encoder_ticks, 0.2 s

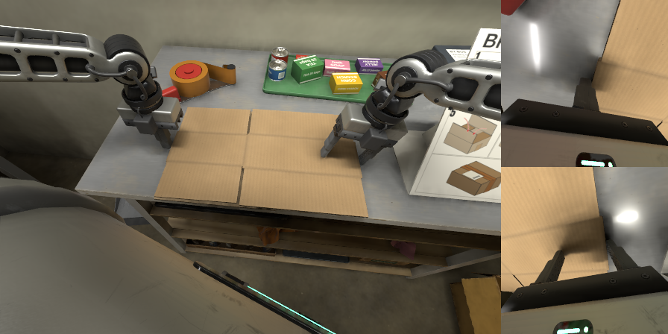R joints 89 17 -107 79 -80 66 39, 474 -25 843, -6 17 -98, 33 -93 -18, 80. L joints 91 83 -112 118 -100 71 57, 333 368 834, 0 0 -100, 34 -94 0, 0. Torso joints 391. Base. Head 26 56. Camera 104 31 1251, 50 24 -83, 44 -90 0
3058,2246,832,2952,1143,2802,2495,80,3083,2994,772,3396,906,2860,2691,0,391,0,0,2048,2342,2685

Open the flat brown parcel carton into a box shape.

3059,2239,833,2951,1142,2803,2502,80,3080,2983,774,3398,905,2860,2705,0,391,0,0,2048,2340,2684
